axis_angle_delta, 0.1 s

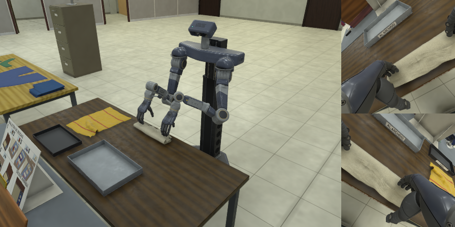R 514 -117 56, -17 3 -99, 99 1 -17, 85, tips 15 -3 125, 21 97 125, 4 96 125, -13 97 122, -27 95 107. L 511 93 56, -17 -4 -99, -99 -2 17, 86, tips 15 3 125, 21 -96 125, 4 -100 124, -12 -97 122, -28 -97 106. Base. Camera 1560 1158 990, -62 -62 -48, -70 71 -1

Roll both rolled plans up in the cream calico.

right position: -2.7 0.1 1.0; rotation: 0.68 -0.73 0.00 2.1; gripper: 8.4; thumb: 0.0 0.1 0.0; index: 0.0 0.0 0.0; middle: 0.0 0.0 0.0; ring: 0.0 0.0 0.0; little: 0.0 0.2 -0.1
left position: -2.6 -0.8 1.0; rotation: -0.59 -0.76 -0.27 1.8; gripper: 8.5; thumb: 0.0 0.0 0.0; index: 0.0 -0.1 0.0; middle: 0.0 0.3 0.1; ring: 0.0 0.0 0.0; little: 0.0 0.0 0.0
base: 0.0 0.0 0.0
